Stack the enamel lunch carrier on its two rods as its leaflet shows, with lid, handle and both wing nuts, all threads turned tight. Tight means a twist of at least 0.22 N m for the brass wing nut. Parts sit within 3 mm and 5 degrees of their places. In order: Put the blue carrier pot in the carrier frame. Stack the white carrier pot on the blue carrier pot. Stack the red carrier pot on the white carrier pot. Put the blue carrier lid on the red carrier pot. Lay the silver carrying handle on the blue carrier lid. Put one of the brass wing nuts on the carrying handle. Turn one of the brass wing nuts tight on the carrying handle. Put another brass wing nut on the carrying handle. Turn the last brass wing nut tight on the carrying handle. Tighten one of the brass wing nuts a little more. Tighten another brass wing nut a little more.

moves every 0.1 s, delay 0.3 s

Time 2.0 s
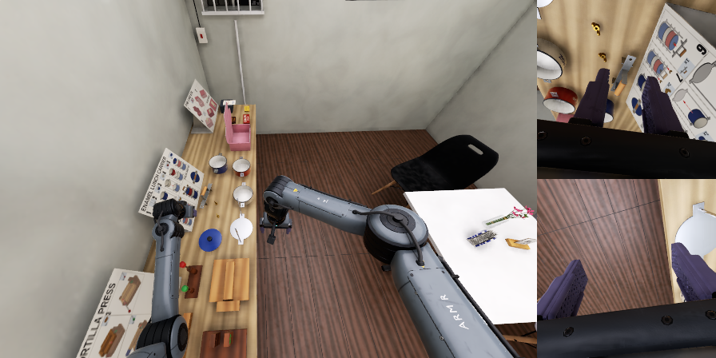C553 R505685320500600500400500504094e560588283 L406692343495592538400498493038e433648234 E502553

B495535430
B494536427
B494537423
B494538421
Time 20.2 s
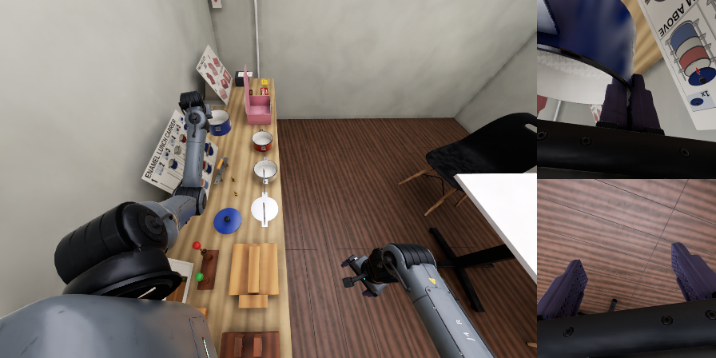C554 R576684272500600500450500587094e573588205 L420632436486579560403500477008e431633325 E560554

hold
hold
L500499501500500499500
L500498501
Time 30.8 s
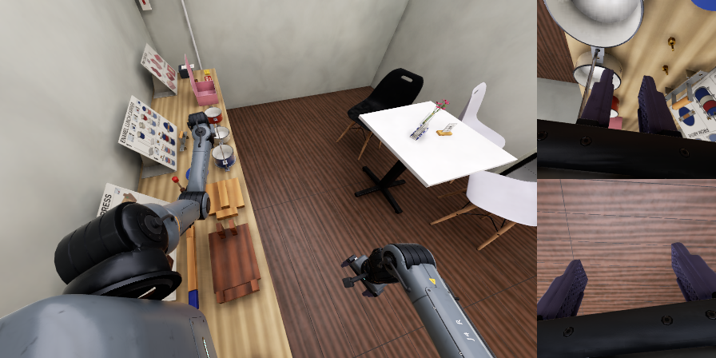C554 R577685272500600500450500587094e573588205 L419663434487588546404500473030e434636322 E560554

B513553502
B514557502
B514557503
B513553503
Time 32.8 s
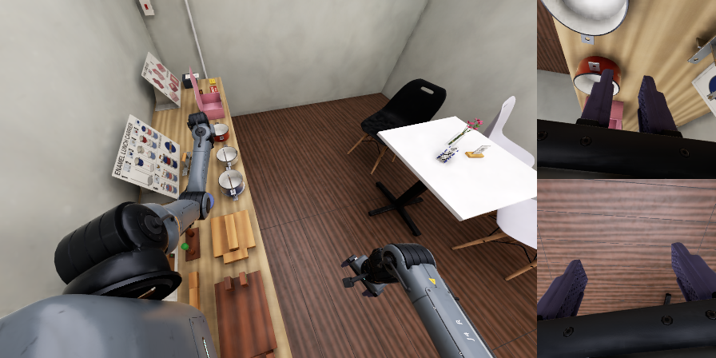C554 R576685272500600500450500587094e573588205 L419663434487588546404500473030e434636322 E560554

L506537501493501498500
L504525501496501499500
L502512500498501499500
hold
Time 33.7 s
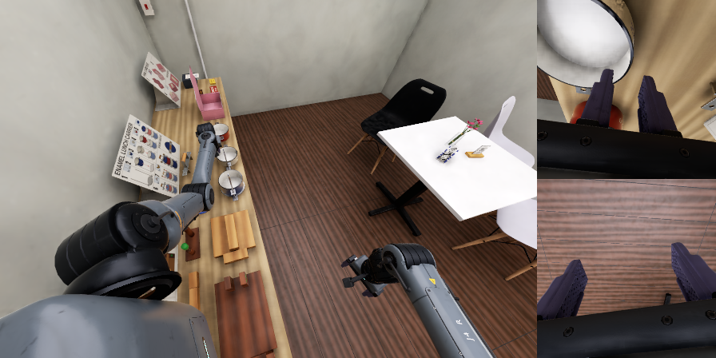C554 R577685272500600500451500587094e573588205 L422685435492594533403500476030e438631327 E560554

L500518500
L500518500
L500516500
L500514500
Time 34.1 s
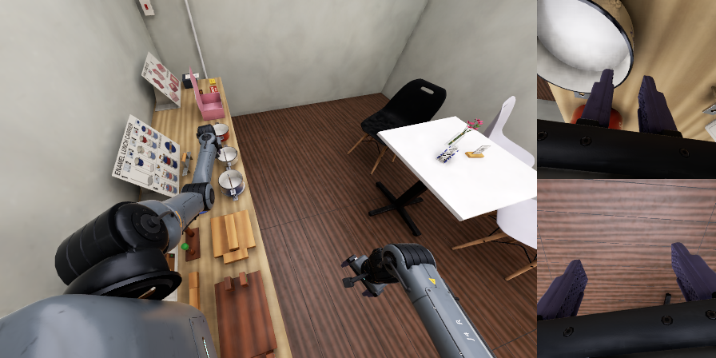C554 R577685272500600500450500587094e573588205 L422689435492594533403500476030e438631327 E560554

L500509500
hold
hold
L500499500500500500470
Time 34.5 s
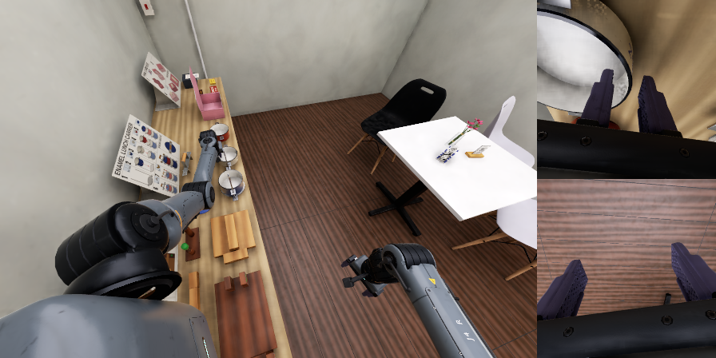C554 R576685272500600500450500587094e573588205 L422696435492594533403500476030e438631328 E560554

L500500499
hold
hold
hold
hold
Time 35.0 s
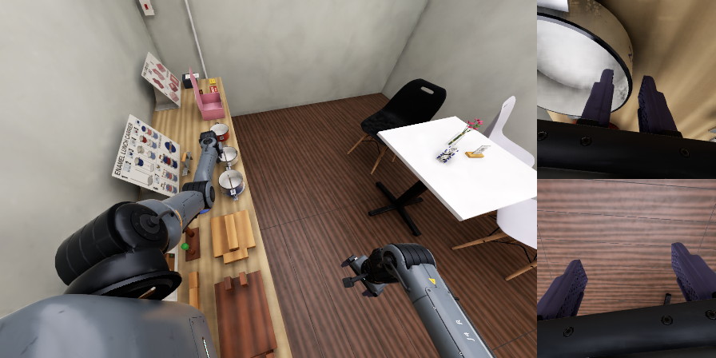C554 R577685272500600500450500587094e573588205 L422697435492594533403500476030e438631328 E560554

hold
hold
hold
hold
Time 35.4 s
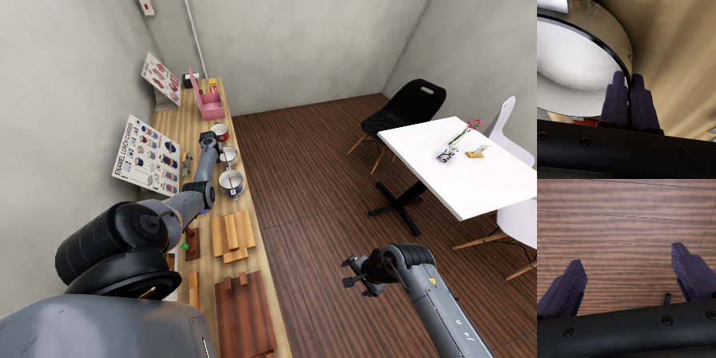C554 R576685272500600500450500587094e573588205 L422697435492594533403500476007e438631328 E560554

L500484501
L499466502
L498451505500499500500
L497444506
L497440506
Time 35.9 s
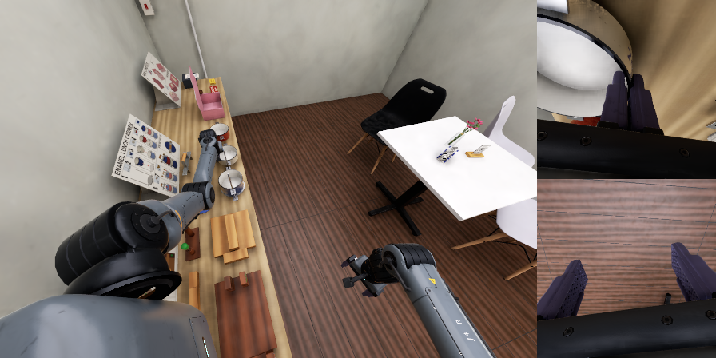C554 R577685272500600500450500587094e573588205 L422690435492594533403500476007e438631328 E560554

L497440506
L497440506
L497441506
L497445505500499500500
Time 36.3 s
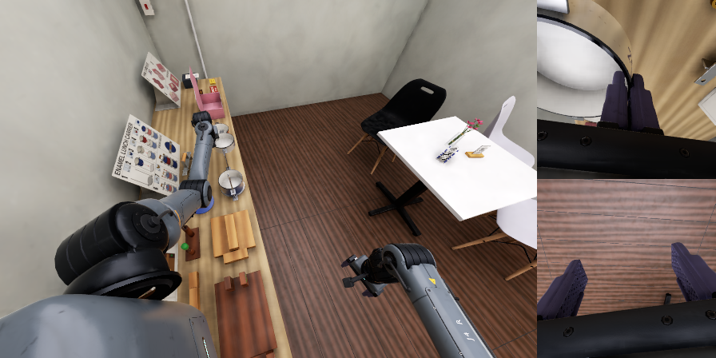C554 R577685272500600500450500587094e573588205 L421668437491594533403500475007e436629330 E560554

L498452505
L499465503
L499478502
L499490501
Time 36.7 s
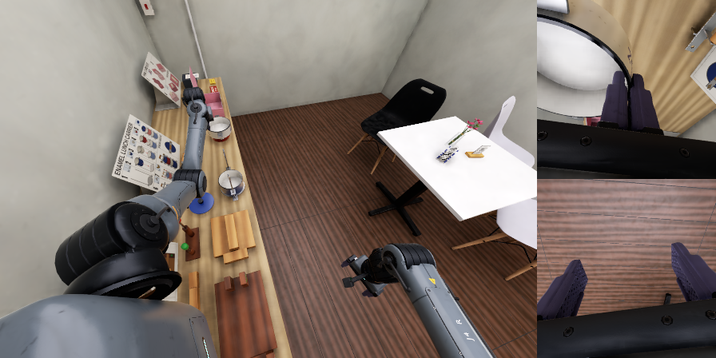C554 R576685272500600500450500587094e573588205 L420644439490594533403499474007e432622335 E560554

hold
hold
hold
L500500500501500499500 B499497500
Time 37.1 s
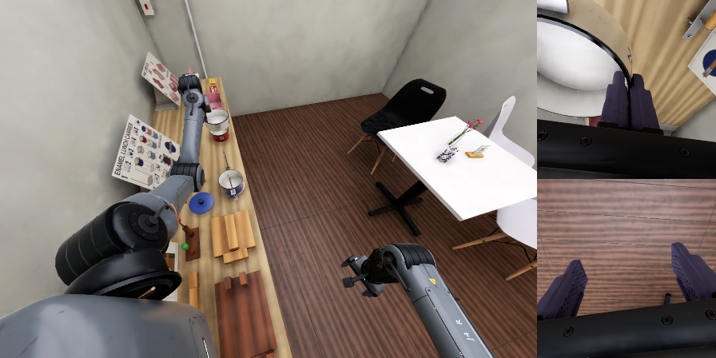C554 R577685272500600500450500587094e573588205 L419636440490594532403499474007e431618339 E560554

B497488500
B494476499
B491463499
B489453499
B487446499
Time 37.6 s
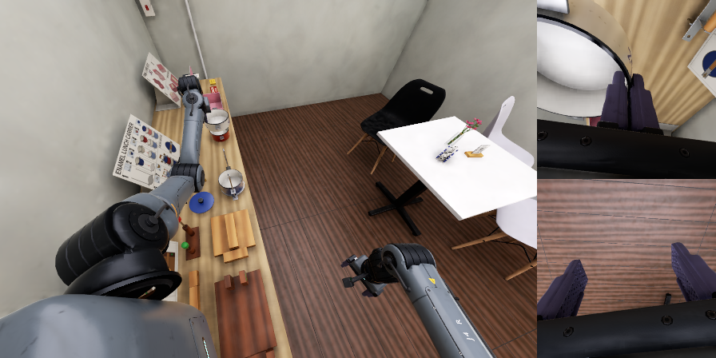C554 R576685273500600500450500587094e573588206 L419636440491594533403500474007e431618339 E560554

B486442499
B485440499
B486441499
B487444499
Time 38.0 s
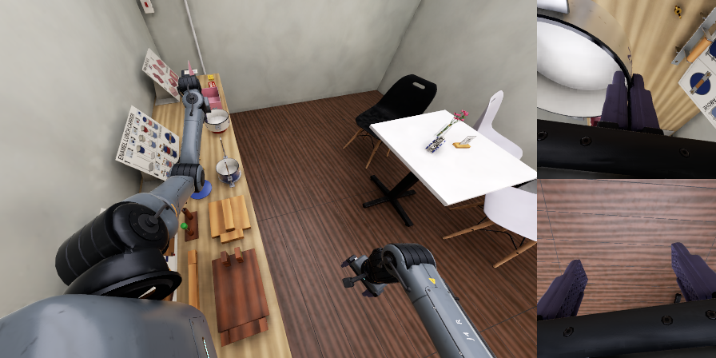C554 R577685272500600500451500587094e572588208 L419636440491594533403500474007e430618342 E560554

B488451499
B490460499
B493471499
B496482500
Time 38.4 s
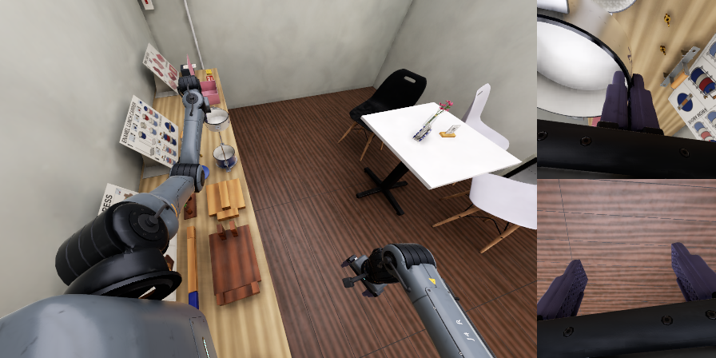C554 R577684272500600500451500587094e573588208 L419636439491594533403500474007e430618341 E560554

L500497503
hold
hold
hold
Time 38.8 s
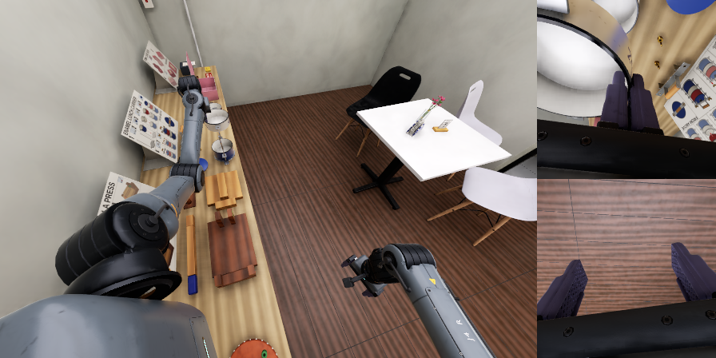C554 R577685272500600500450500587094e573588205 L419637439491594533403500474007e431618339 E560554

hold
hold
hold
L493512509
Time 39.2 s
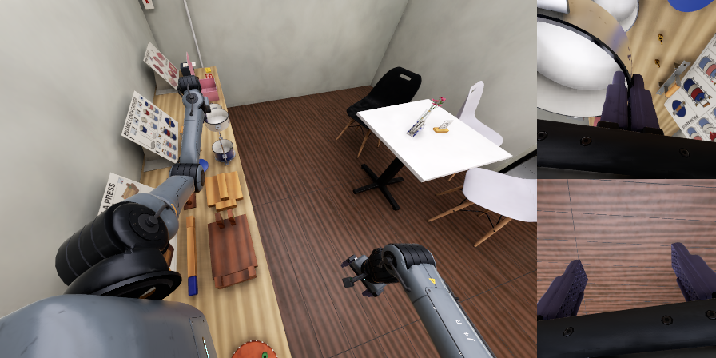C554 R576685272500600500450500587094e573588205 L419636440491594533403500474007e431618338 E560554

L487525515500499500500
L490532511500498500500
L496531505
L500521501
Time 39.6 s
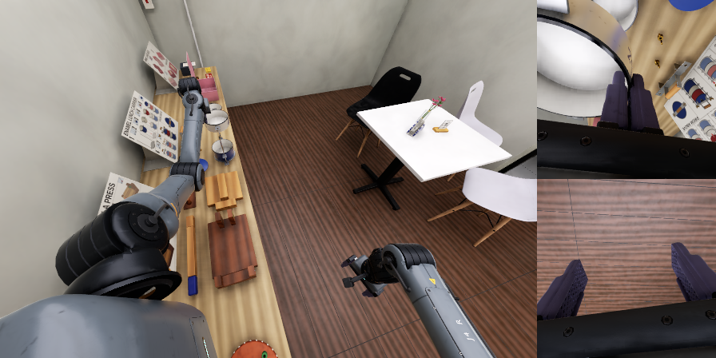C554 R577685272500600500450500587094e573588205 L416642443491594533404500474007e431617340 E560554

hold
L500499501500500499500
hold
L500500500
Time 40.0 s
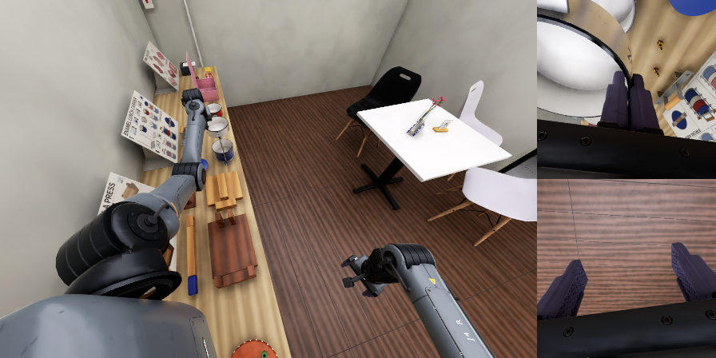C554 R577685272500600500451500587094e573588205 L415651444490594533404500472007e432618339 E560554

L500502500
L500504500
L500504500
L500505500
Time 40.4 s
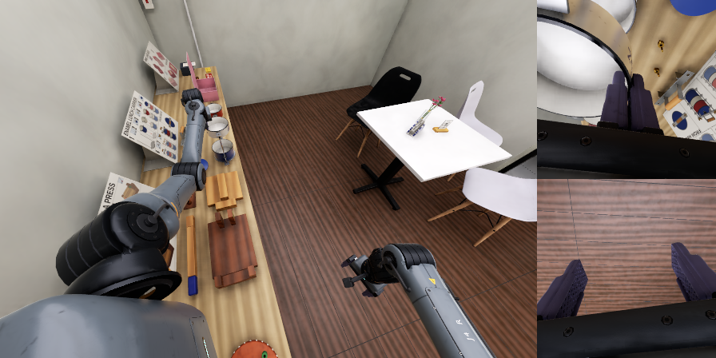C554 R577685272500600500450500587094e573588205 L415651444491594533404500472007e432618339 E560554

L500505500
L500504500
L500502500
hold
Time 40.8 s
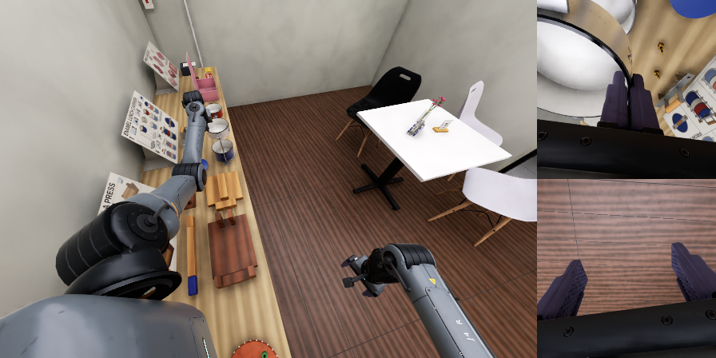C554 R577685272500600500450500587094e573588205 L415654444491594533404500472007e432618338 E560554

hold
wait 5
L500509501
L500521501
L501528500
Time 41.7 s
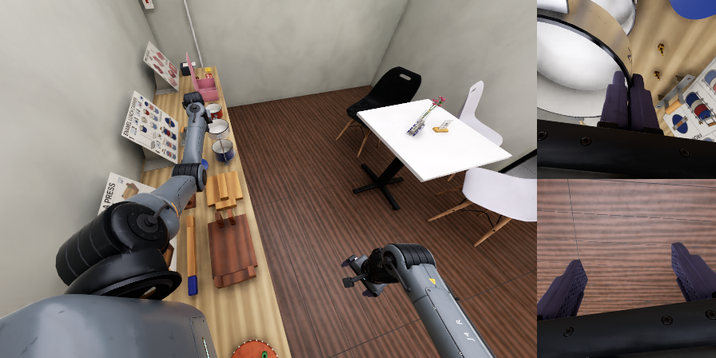C554 R577685272500600500450500587094e573588205 L415654444491594533404500472007e432618339 E560554

L500529500
L500530500
L500529500
L500525500
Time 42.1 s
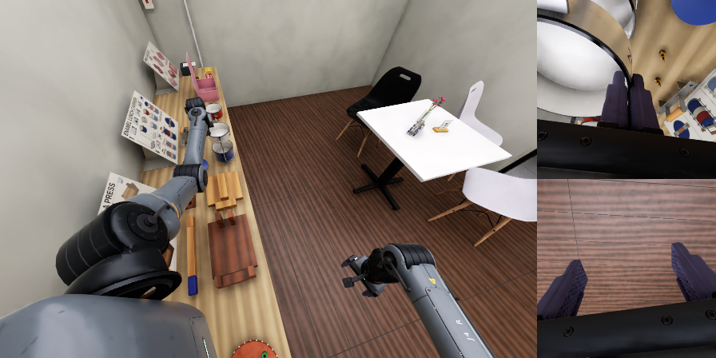C554 R577685272500600500450500587094e573588205 L415664444491594532404500472007e434620338 E560554

L500519501
L500513501
L500509501500500500517
L500505500
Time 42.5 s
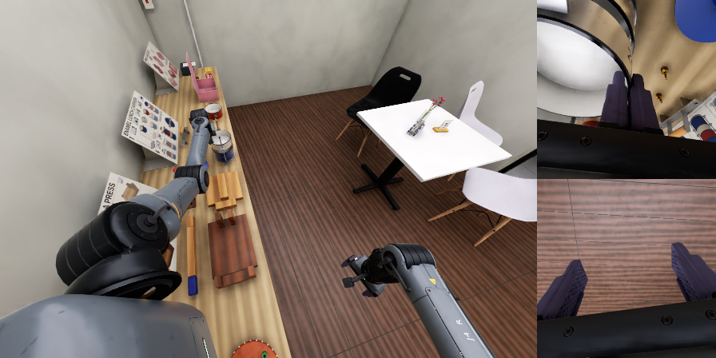C554 R577685272500600500450500587094e573588205 L415676444491594532404500472007e434620338 E560554

hold
hold
hold
hold
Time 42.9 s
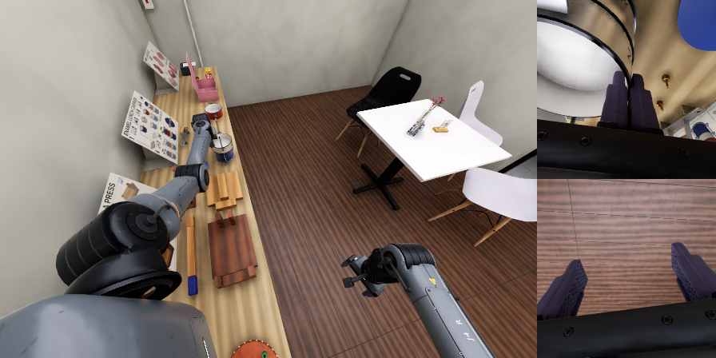C554 R577685272500600500450500587094e573588205 L415680445490594532404500472007e434619338 E560554

hold
hold
L500485500500500500506
L499471502502499501500
L495471508509498503500
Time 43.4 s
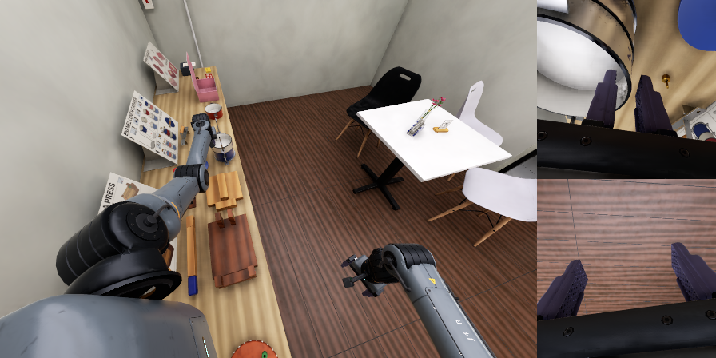C554 R577685272500600500450500587094e573588205 L415680444491594532404500472024e434620338 E560554

L493480511514497505500
L495490507510497503500
hold
hold
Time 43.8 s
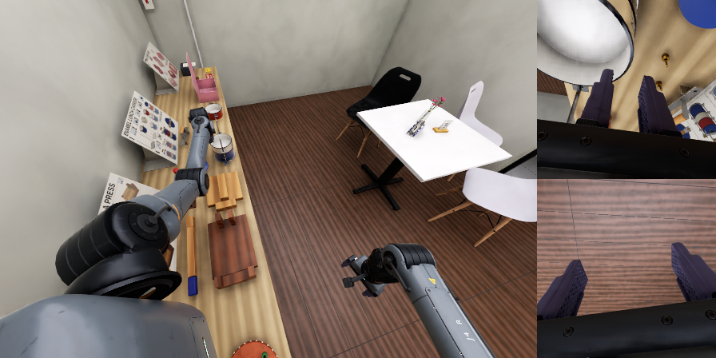C554 R576685272500600500450500587094e573588205 L414669447487590541405500470030e434622336 E560554

hold
hold
hold
hold
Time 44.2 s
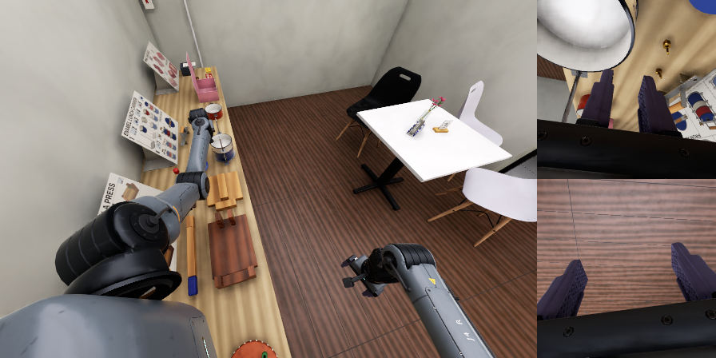C554 R576685272500600500450500587094e573588205 L413667448485588546405500468030e434624334 E560554

B500501500
B501505500
B503513500
B506523500
B508533500
